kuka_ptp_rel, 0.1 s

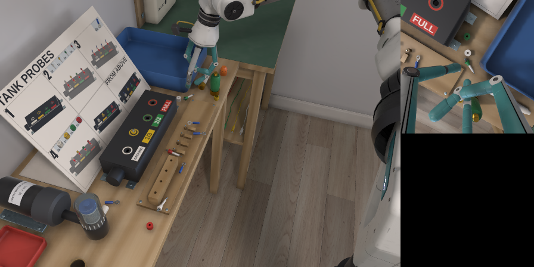R joints 118 69 -114 117 91 -70 127, 592 -337 75, 21 12 -97, 18 -98 -8, 42, tips 0 -20 200, -37 -22 125, -17 10 199. Torso joints 260. Base. Camera 204 397 741, 29 -61 -73, -90 -44 1

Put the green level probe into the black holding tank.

GRIP(36.5)
SET_index({index_x 1.6, index_y 0.3, index_z 2.5})
